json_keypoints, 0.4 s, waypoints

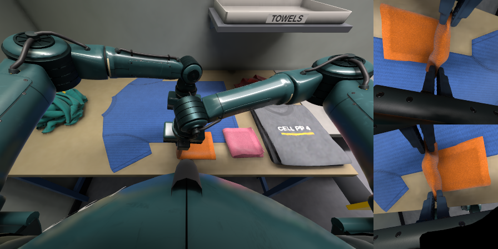R 357 23 912, 28 14 -95, 4 -99 -14, 7. L 455 23 911, -7 14 -99, 1 99 14, 6. Base. Head 0 50. Camera 106 1 1308, 64 0 -77, 0 -100 0
{"right": {"points": [323.5, 5.4, 1026.4, 356.1, 35.8, 914.2, 357.0, 9.5, 910.5]}, "left": {"points": [463.9, 5.6, 1029.5, 455.6, 35.7, 912.9, 455.3, 9.7, 909.1]}, "base": [0.0, 0.0, 0.000], "head": [-0.001, 0.872]}

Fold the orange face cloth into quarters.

{"right": {"points": [323.9, -21.1, 1020.0, 356.3, 8.8, 907.7, 357.2, -17.1, 904.1]}, "left": {"points": [467.2, -21.7, 1022.2, 459.0, 8.4, 905.6, 458.7, -17.3, 901.9]}, "base": [0.4, -0.2, 0.000]}
